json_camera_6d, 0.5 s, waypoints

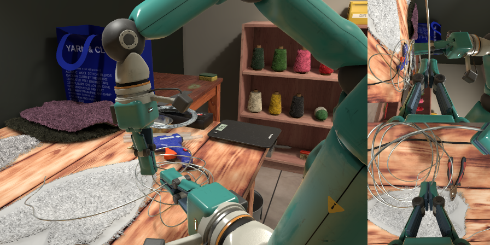R -67 83 578, 15 95 26, -34 29 -89, 0. L -21 91 485, -53 -30 79, -3 -93 -37, 0. Camera 446, -2 -93 -37
{"right": {"position": [-0.067, 0.083, 0.578], "rotation": [0.928, -0.047, -0.369, -0.340, 0.294, -0.893], "gripper": 0.000}, "left": {"position": [-0.021, 0.091, 0.485], "rotation": [-0.847, 0.217, -0.485, -0.027, -0.929, -0.369], "gripper": 0.000}}

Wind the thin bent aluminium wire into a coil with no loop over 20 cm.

{"right": {"position": [-0.077, 0.071, 0.616], "rotation": [0.241, 0.242, -0.940, -0.968, 0.128, -0.215], "gripper": 0.000}, "left": {"position": [-0.021, 0.091, 0.485], "rotation": [-0.848, 0.221, -0.482, -0.026, -0.925, -0.378], "gripper": 0.001}}
